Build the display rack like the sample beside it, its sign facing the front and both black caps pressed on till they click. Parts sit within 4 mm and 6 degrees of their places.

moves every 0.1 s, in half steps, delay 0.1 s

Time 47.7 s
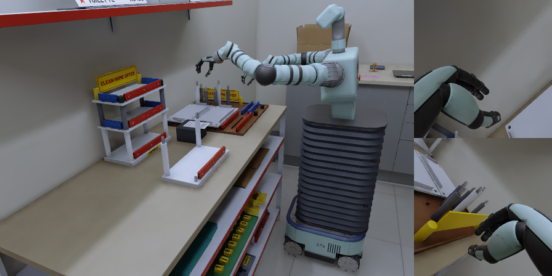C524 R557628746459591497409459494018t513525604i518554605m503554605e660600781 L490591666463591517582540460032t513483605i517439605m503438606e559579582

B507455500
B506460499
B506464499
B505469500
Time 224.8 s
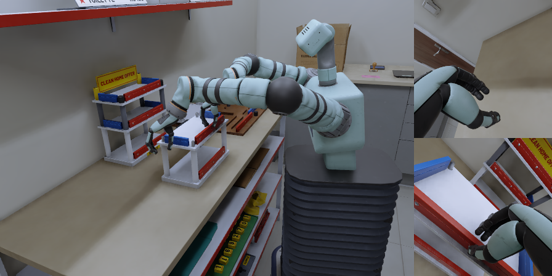C524 R496609524500600496412502548019t513524605i518555606m504555606e541568585 L458605467500600499594501533032t512483605i518438606m503438605e543558433

R476474578503486504500 L502466542500510502500
R470480597503484506500 L501480561500512502500
R468480600501482506500e497534592 L501494571500516502500
R468480598501482506500e502536587 L503502571501518504500
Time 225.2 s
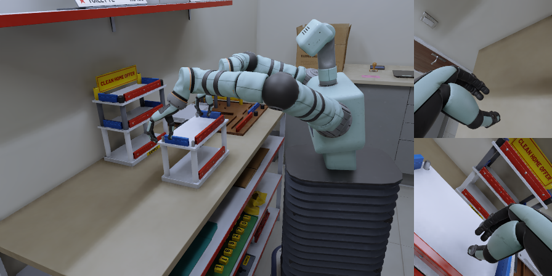C524 R490604541497600498408498539019t513524605i518555606m504555606e541568600 L458601477498600500597502525032t512483605i518438606m503438605e541556436

R468482598503482506500e510534584 L503504571501518504500
R469480595503482506500 L503506571500518502500
R469480595503484506500 L503504571501518504500
R469482597503484506500 L504504573501518504500
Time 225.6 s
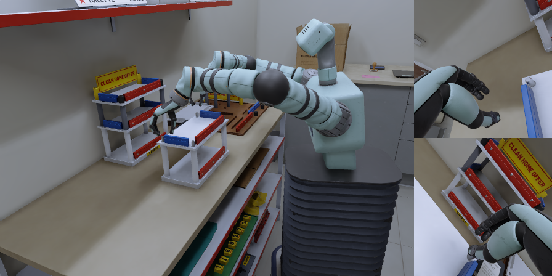C524 R482600562493600498403494525019t513524605i518555606m504555606e543575619 L458602493496600500599504511032t512483605i518438606m503438605e537555442

R469480597503482506500 L503504573502518502500e479498539
R469480597503482507500 L502504573503518504500
R470482597503482507500 L502504573501516504500
R468480598501482506500 L503504571501516504500
